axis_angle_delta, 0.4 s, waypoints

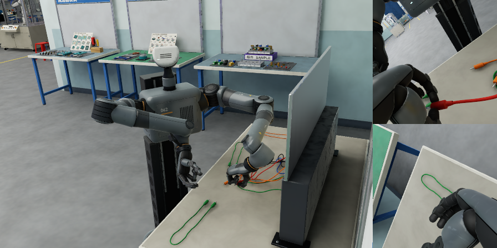R 507 -92 184, 95 26 -20, -6 -49 -87, 36, tips 17 20 123, 26 73 124, 6 73 124, -13 41 66. L 517 92 98, -9 -2 -100, 79 60 -8, 0, tips 16 -33 107, 25 -55 108, 6 -45 64, -14 -42 57. Base. Camera 1588 -579 921, -85 36 -39, 42 91 -6

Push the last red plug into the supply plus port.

right position: -1.5 5.5 -0.7; rotation: 0.51 0.01 0.86 4.7; thumb: 0.0 0.0 0.0; index: 0.0 0.0 0.0; middle: 0.0 0.0 0.0; ring: 0.0 0.0 0.0
left position: 1.9 -2.2 2.3; rotation: -0.10 0.13 0.99 31.0; gripper: 0.0; thumb: 0.2 -0.9 -0.3; index: -0.1 0.7 -0.4; middle: 0.0 0.0 0.0; ring: 0.0 0.0 0.0
base: 0.0 0.0 0.0
